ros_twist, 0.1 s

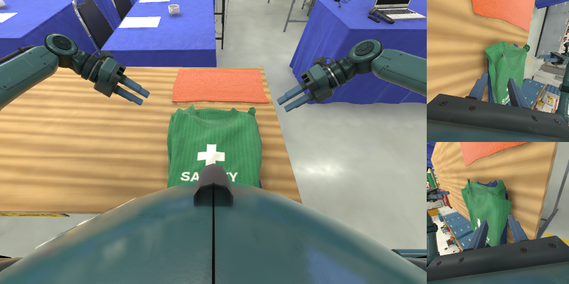R 513 -225 939, -3 72 -70, 18 -68 -71, 44. L 534 227 949, -2 -74 -68, -19 -66 72, 44. Base. Head 0 54. Camera 103 0 1303, 59 0 -81, 0 -100 0

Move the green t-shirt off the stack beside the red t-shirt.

right_twist: {linear: {x: 0.003, y: 0.032, z: -0.067}, angular: {x: 0.47, y: 0.31, z: -0.35}}
right_gripper: {position: 0.044}
left_twist: {linear: {x: 0.020, y: -0.043, z: -0.061}, angular: {x: -0.47, y: 0.31, z: 0.26}}
left_gripper: {position: 0.044}
cmd_vel: {linear: {x: 0.000, y: 0.000}, angular: {z: 0.00}}
head: {pan: 0.00, tilt: 0.00}
